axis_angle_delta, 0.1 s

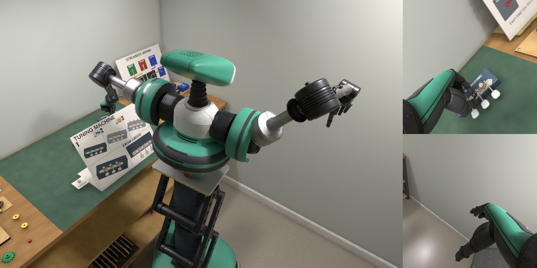R 391 -450 418, 0 0 -100, 100 0 0, 96, tips 15 -12 123, 21 106 124, 4 106 125, -13 107 122, -28 104 102. L 242 759 56, 0 2 -100, -34 -94 -2, 7, tips 15 -30 124, 16 -62 125, 6 -44 74, -10 -40 66, -22 -39 59. Base. Camera -763 -431 1092, 69 37 -62, 50 -86 5

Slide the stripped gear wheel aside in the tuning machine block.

right position: 0.0 0.0 0.0
left position: 0.0 0.1 0.2; rotation: -0.42 0.09 -0.91 3.6; gripper: 0.7; thumb: 0.0 -0.1 0.0; index: 0.0 0.1 0.0; middle: 0.0 0.0 0.1; ring: 0.0 0.0 0.1; little: 0.1 -0.1 0.0
base: 0.0 0.0 0.0
